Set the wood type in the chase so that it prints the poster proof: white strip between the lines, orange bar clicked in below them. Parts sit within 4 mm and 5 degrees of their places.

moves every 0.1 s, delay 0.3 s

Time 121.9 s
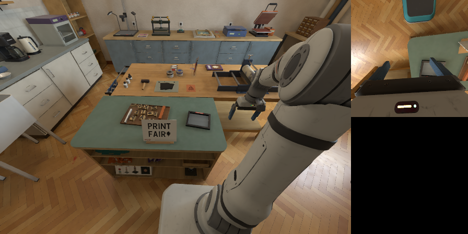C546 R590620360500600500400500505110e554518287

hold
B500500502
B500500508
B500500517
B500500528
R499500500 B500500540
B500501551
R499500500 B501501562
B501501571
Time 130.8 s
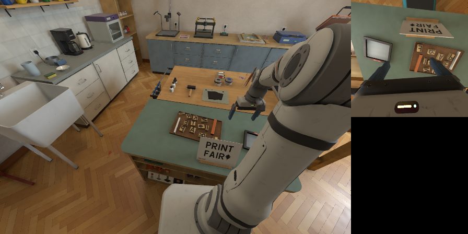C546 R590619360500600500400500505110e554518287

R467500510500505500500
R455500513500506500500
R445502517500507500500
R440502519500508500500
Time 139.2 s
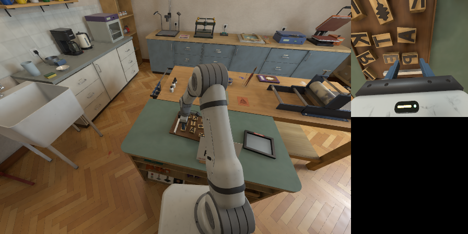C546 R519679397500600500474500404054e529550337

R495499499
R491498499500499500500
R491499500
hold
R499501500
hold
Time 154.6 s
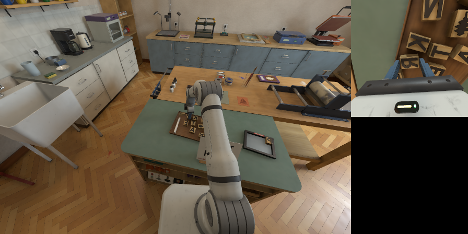C546 R531686430500600500507500400050e536574354

R500492499
R500485500
R500480500
R505479498500501500500
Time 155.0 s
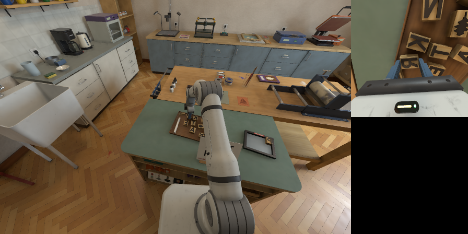C547 R531684429500600500507500400049e536573353

R513484494500502500500
R525489489500503500500
R538493483500504500500
R549494478500505500500
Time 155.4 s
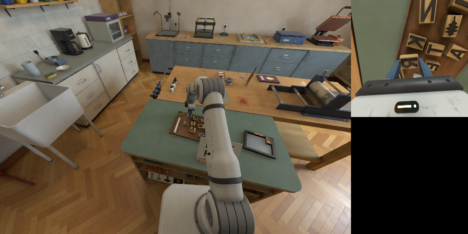C546 R534676428500600500505500400049e537568351

R556495475500506500500
R560496474499506500500
R561497473499506500500
R561498473500507499500
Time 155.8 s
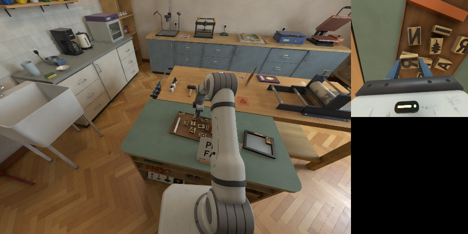C546 R552674420500600501499501400049e547560346

R561499472500507499500
R560499473500506500500
R560500473499506500500
R561500473500507499500
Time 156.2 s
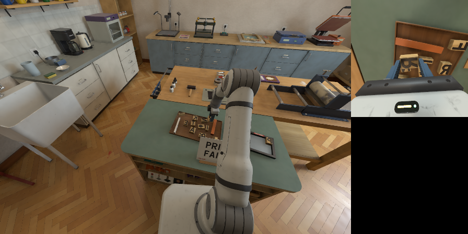C546 R578673409500600500489500401049e561555340

R561500473500507499500
R561500473500506500500
R561501473500506500500
R560503473500507499500
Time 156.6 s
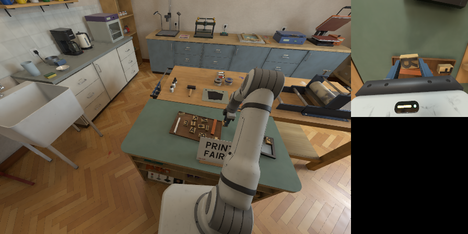C546 R603674398500600500480500402049e575553334

R560503473499507499500
R560504473499506500500
R561504473500506500500
R557504474500506499500
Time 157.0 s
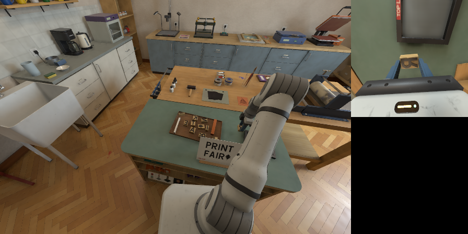C546 R632675385500600500469500405049e588556329

R549504478500506499500
R538505483500504499500
R527504488500503500500
R516503493
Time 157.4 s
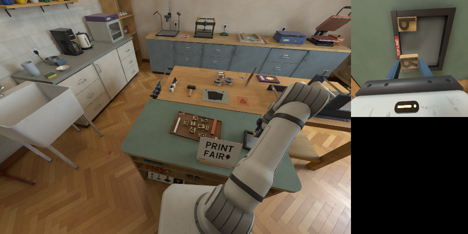C546 R654677375500600500462500408049e601561323

R508501497
R503501499
R501500499
R500500499500501500500
